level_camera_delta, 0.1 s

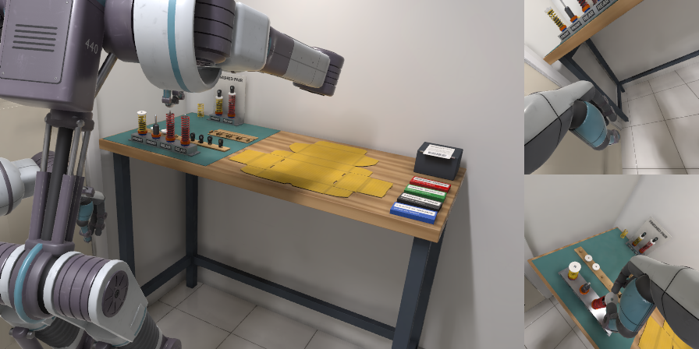R -267 340 1420, -3 98 -21, 17 21 96, 11, tips 24 35 134, 26 77 135, 9 55 81. L -442 645 1131, 0 100 0, -19 0 -98, 20, tips 22 -38 153, 30 -78 154, 6 -78 154. Base. Camera 1333, 2 36 93, 100 -6 0

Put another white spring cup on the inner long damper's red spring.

R500507499496500501489t500503498i500497499m500499501 L500500500500500500501t500500500i500499500m500500500 B500500500
